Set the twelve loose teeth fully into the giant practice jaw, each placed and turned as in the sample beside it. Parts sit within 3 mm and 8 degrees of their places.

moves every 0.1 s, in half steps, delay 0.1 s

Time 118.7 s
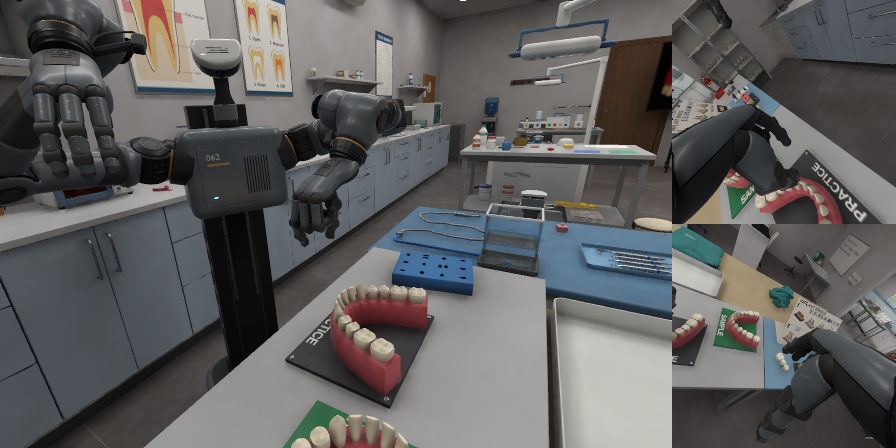C519 R422508359500600500547500412096t517487622i529606623m506607625r482607621e342516401 L488547385500600501575499567020t517479623i526428625m506456575r487460566e536501483

hold
hold
hold
hold
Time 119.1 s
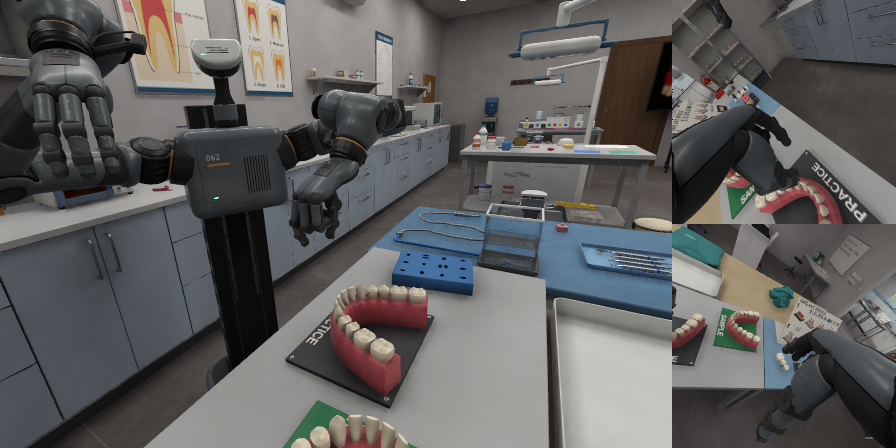C519 R422508359500600500547500412096t517487622i529606623m506607625r482607621e342516401 L488547384500600501575499567020t517479623i526428625m506456575r487460566e536501483

done
